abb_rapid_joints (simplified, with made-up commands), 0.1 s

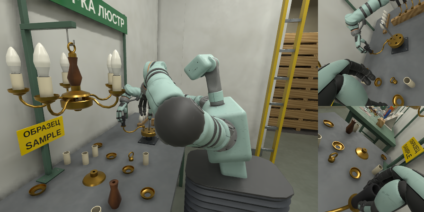R joints 97 48 -60 63 142 -91 -14, 627 -102 165, -9 2 -100, 20 98 0, 17, tips 14 23 105, 20 54 106, 6 52 105. L joints 126 97 -68 133 139 -80 49, 378 165 302, 0 0 -100, -71 70 0, 46, tips 13 -10 105, 20 -69 105, 5 -69 105. Torso joints 155. Base. Camera 170 772 498, 24 -94 -24, -97 -25 2
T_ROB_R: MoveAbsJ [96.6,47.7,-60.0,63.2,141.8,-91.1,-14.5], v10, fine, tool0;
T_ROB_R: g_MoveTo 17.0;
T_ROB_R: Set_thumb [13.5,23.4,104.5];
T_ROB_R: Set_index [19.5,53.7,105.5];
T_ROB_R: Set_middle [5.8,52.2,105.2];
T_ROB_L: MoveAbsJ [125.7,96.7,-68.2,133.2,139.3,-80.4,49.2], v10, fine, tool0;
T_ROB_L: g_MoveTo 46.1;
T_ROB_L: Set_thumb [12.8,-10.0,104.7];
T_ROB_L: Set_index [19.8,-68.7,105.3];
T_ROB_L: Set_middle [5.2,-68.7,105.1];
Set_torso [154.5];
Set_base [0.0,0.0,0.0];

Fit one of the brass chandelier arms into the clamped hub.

T_ROB_R: MoveAbsJ [95.6,47.6,-60.0,63.8,140.9,-90.2,-14.9], v60, fine, tool0;
T_ROB_R: g_MoveTo 1.8;
T_ROB_R: Set_thumb [15.4,38.8,100.1];
T_ROB_R: Set_index [18.0,43.6,102.4];
T_ROB_R: Set_middle [5.0,46.7,102.7];
T_ROB_L: g_MoveTo 46.5;
T_ROB_L: Set_thumb [12.9,-9.8,104.7];
T_ROB_L: Set_index [19.7,-68.9,105.3];
T_ROB_L: Set_middle [5.2,-68.0,105.3];
Set_base [0.1,0.0,0.0];
